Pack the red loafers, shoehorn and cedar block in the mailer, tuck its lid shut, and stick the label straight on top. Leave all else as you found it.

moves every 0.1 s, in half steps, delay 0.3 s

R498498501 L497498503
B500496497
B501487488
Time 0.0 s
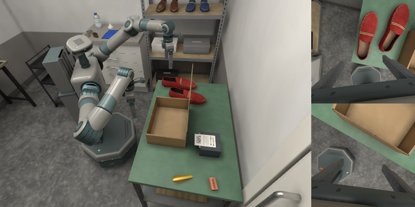C546 R452697431500600500516500401128e412654361 L513680529500600500517500401128e446628579

B503473476
B503460464
B503449455
B503442448
B504438444
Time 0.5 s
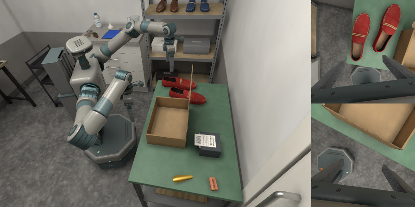C546 R450697420500600499512499401128e408654353 L515679515500600499512499401128e449628571

B504438443
B503441445
B503446451
B503455458
B503466468
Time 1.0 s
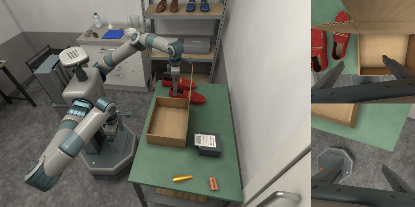C546 R436698370500600500492500400128e383655315 L518680450500600500492500400128e464628521

B502479480
B501491492
hold
hold
hold
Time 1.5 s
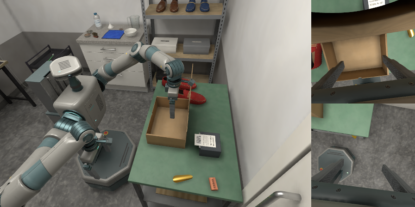C546 R422698342500600501480501402128e360654292 L513679412500600501480501402128e468628485

hold
hold
hold
hold
L498498504 E503500
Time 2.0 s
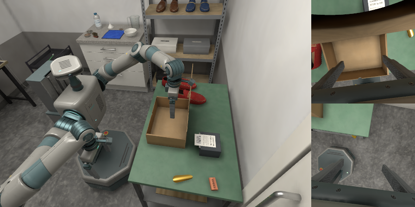C546 R422698343500600500480500402128e359654291 L513680413500600500480500402128e468628483

E520502
E549506
E584510
E614514
E631516
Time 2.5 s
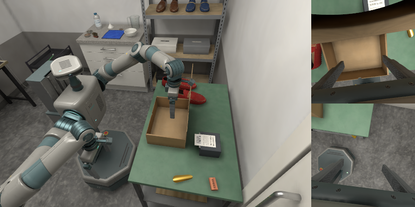C546 R422698343500600500480500402128e359654291 L513679413500600500480500402128e468628483

E632516
E617514
E588510
E552506
hold
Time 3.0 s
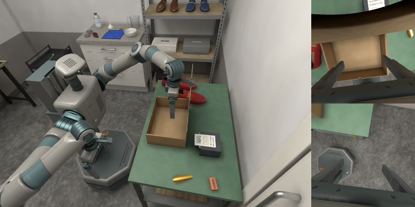C546 R422698343500600500480500402128e359654291 L513680413500600500480500402128e468628483

hold
hold
hold
hold
hold
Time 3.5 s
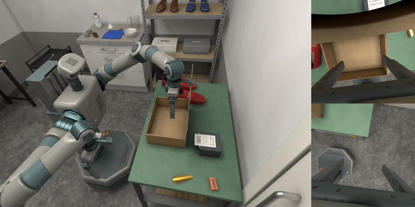C546 R422698343500600500480500402128e359654291 L513680413500600500480500402128e468628483

L500508547500500500460
L504516591500500500460
L507524629500500500460
L507526637498502500460e514494636
L504528635500502500460
L506526633500502500477
L506526635
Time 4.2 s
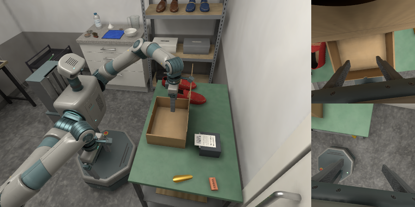C546 R422698342500600500480500402128e360654291 L514681421500600501480501402086e471627496

L506526635e495516619
L507526637e491516616
L506526635500502502500e486520612
L506526635e483526609
L506528635e480530605
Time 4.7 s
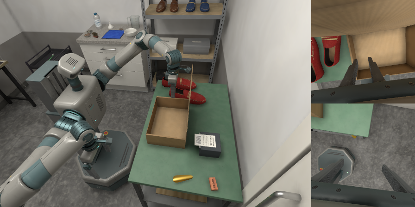C546 R422698343500600500480500402128e359654291 L516688452500600500479500402034e471628525

L506526635e476532604
L506528635e474534600
L506528635500502500500e471536597
L506530635e470538591
L508532635e467542587
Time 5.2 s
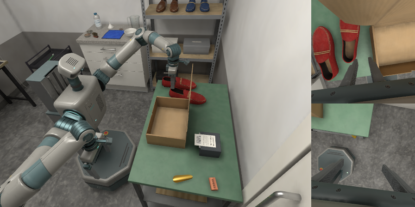C546 R422698343500600500480500402128e359655291 L518694480500600500478500402034e467633549

L507536629e468544581
L506546611e474544568
L504552589
L502542555
hold
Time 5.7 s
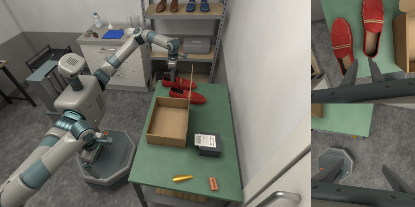C546 R422698343500600500480500402128e359655291 L520701509500600499477499403034e460641569

hold
hold
hold
hold
hold
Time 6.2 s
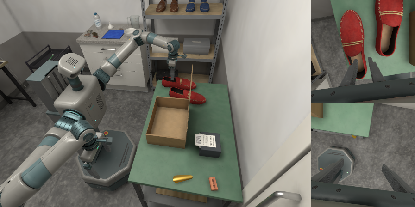C546 R422697343500600500480500402128e359654291 L520708520500600499477499403034e457647577

hold
L496496501
hold
hold
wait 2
L498534500
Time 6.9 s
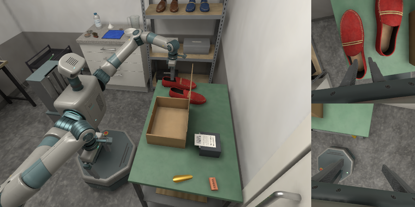C546 R422697343500600500480500402128e359654291 L520708520500600500477500403034e457646577

L496568501
L496582503
L498568500e507526507
L498550500e507518503
L498540500e504512501
L498526500
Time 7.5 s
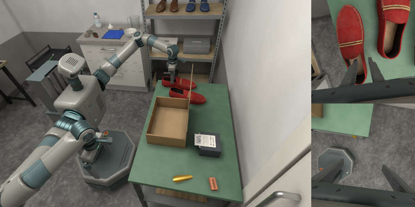C546 R422697343500600500480500402128e359654291 L520718520499600500477500403034e458650578

hold
hold
L498500500500500498465
hold
hold
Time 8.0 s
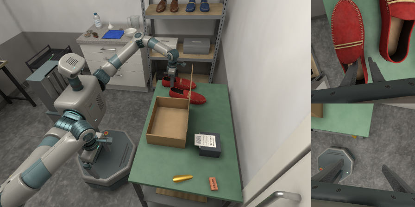C546 R422697343500600500480500402128e359655291 L520725520499600500477500403034e458653579

hold
hold
hold
L498470500
L497440496502498500500
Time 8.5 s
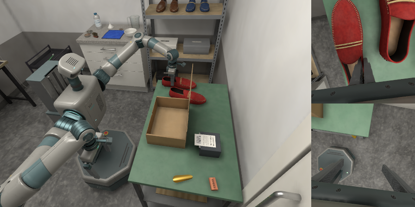C546 R422697343500600500480500402128e359655291 L520725520500600499477499403005e458653579

L492406479502488500500
L484388456502478500500e500442465
L475394427500462500500e505432450
L468408402500452500500e511430437
L465426386500444500500e515432426
L466436378500442500500e518434418
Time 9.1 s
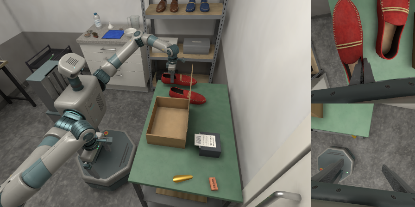C546 R422697343500600500480500402128e359654291 L519713518500600500483500401005e458648577

L467446374500440498500e516436412
L469454372500440498500e517440403
L470464369500440498500e516444398
L474474367500440500500e515448392
L475482364500440500500e514454386
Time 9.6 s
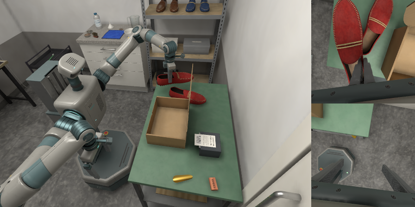C546 R422697343500600500480500402128e359654291 L513697494499600500523500403005e460633561

L475486364500442500500e513458380
L477490364500444498500e508464379
L477494364500446498500e506468375
L479496364500446498500e503474369
L479498364500448498500e500482366
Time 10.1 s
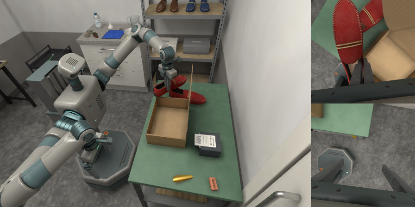C546 R422698343500600500480500402128e359654291 L507692466499600500563501422005e463622538

L480500365500450498500e496488365
L480502365500452498500e494496365
L480508369500454500500e492506367
L482514379500458500500e494514377
L487514417500472500500e494514414
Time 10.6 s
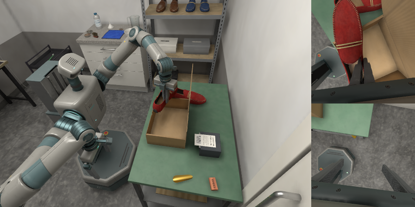C546 R422698343500600500480500402128e359654291 L503692436500600500588500452005e463616511

R498498502 L493506459500486498500
hold
hold
hold
hold
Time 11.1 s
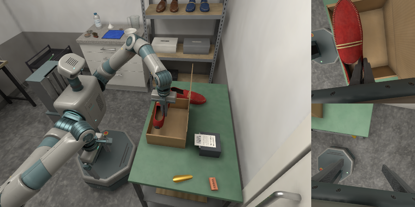C546 R422698342500600500480500402128e360654291 L500695414500600500597500477005e462617490

hold
hold
hold
L499496506
hold
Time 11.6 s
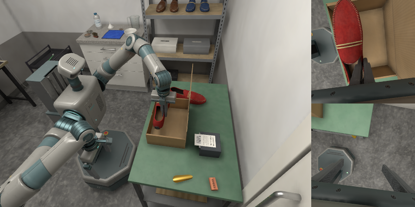C546 R422698343500600500480500402128e359654291 L500695414500600500597500477005e462617490

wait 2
L496498503
hold
L500508502
L506526499500498502500
L508552499
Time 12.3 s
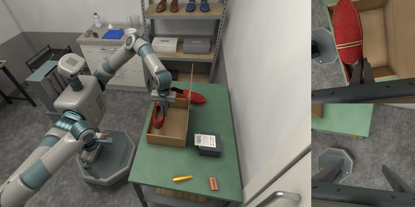C546 R422698343500600500480500402128e359654291 L500695414500600500597500477005e462617490

L506572499
L502582502
L498588502e523532492
L498582502e518528489
L498574502
